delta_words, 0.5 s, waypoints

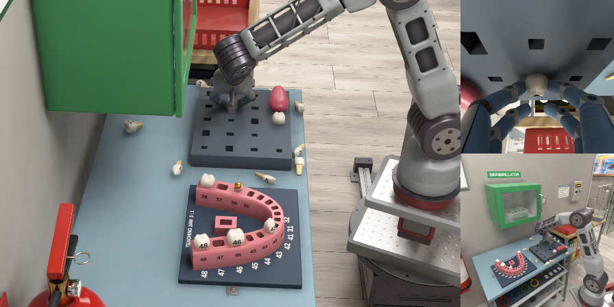R 32 1036 1615, 0 79 62, -100 0 0, 25, tips 18 -21 147, 18 20 147, -18 17 146, -18 -17 146. Base. Camera 1100, 2 60 80, 100 -3 0

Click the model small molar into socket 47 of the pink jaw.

R up 38 near 1 tipaway 0 close 16t500508498i500489497m500494499r500506499 B500500500
